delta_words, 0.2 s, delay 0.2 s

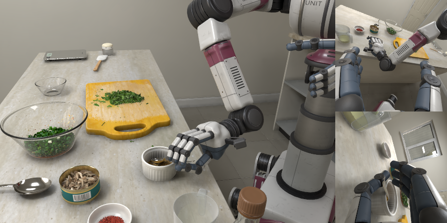R 36 404 552, -77 15 -62, -29 -95 13, 2, tips 0 -12 144, 23 7 146, 0 8 147, -23 8 146. L 319 200 654, -92 39 8, -6 -32 95, 126, tips 0 76 145, 23 -74 147, 0 -74 147, -23 -74 147. Camera 473, 1 45 89, 100 -2 0

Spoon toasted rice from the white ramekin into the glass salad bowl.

R right 6 down 9 away 8 tipnear 1 ccw 5 open 20t500491500i500511500m500511500r500510500 L right 0
